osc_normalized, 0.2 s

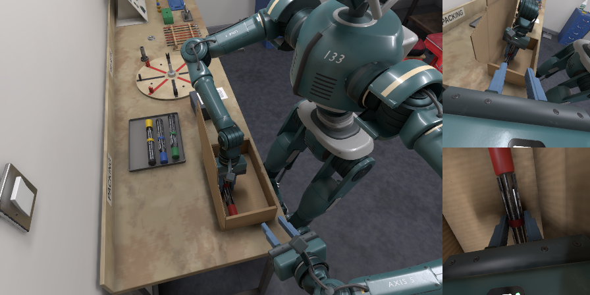R 385 23 22, 15 15 -98, 98 -18 12, 29. L 375 274 213, -2 -93 -38, -100 2 1, 34. Base. Camera 594 487 849, -25 -59 -77, -91 41 -2

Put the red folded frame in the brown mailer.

[0.001, 0.001, -0.003, 0.000, 0.000, 0.000, 0.20, 0.000, 0.000, 0.000, 0.000, 0.000, 0.000, 0.38, 0.000, 0.000, 0.000]
